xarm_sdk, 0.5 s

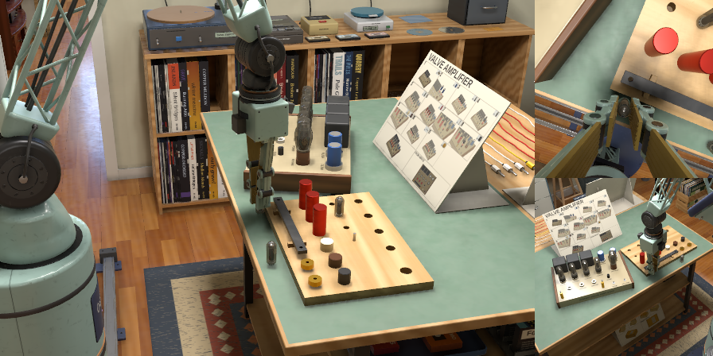R 521 102 56, 0 0 -100, 25 -97 0, 19. Camera 233 -1270 809, 19 87 -45, 98 -22 0
arm.set_servo_cartesian([520.8, 102.1, 56.5, 180.0, 0.3, 14.3])
arm.set_gripper_position(93)

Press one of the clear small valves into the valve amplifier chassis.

arm.set_servo_cartesian([538.1, 146.5, 104.1, 180.0, 0.0, 14.3])
arm.set_gripper_position(0)
